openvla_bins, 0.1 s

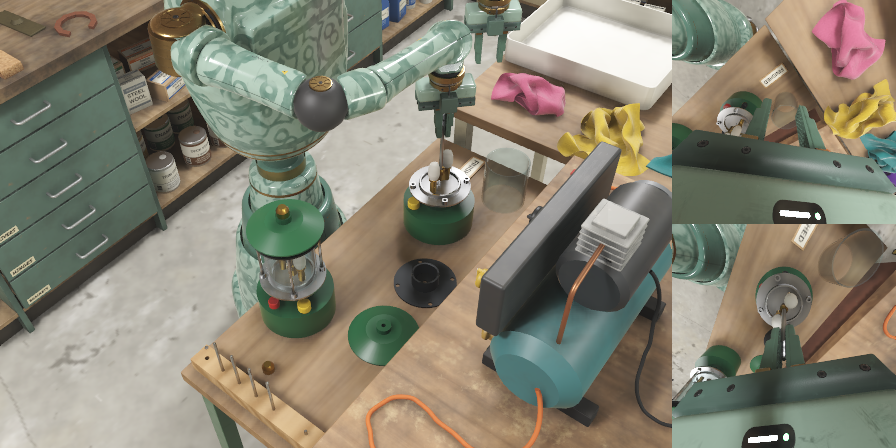R 219 -191 1475, 6 69 72, 99 -10 1, 7. L 335 -367 1580, 7 70 72, 100 -5 -4, 35. Base. Camera 1209, -6 -69 -72

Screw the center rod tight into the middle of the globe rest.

128 130 129 128 128 128 1 128 128 128 128 128 128 82 128 128 128
